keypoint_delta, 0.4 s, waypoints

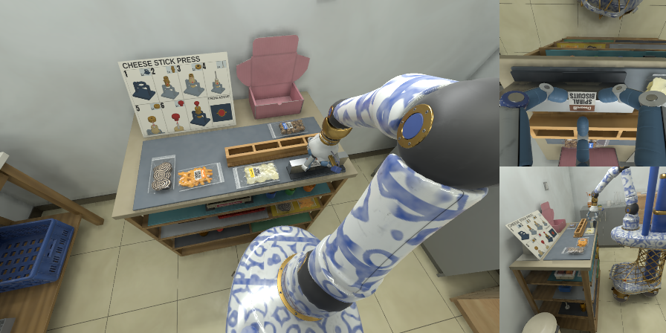R 233 567 420, -1 99 14, -95 -6 31, 49, tips 0 -32 133, 28 17 133, -28 16 133. Base. Camera 1438, 0 82 58, 100 0 0

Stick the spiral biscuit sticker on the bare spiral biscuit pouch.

R501502500503501498495499502t500500500i500500500m500500500 B500500500
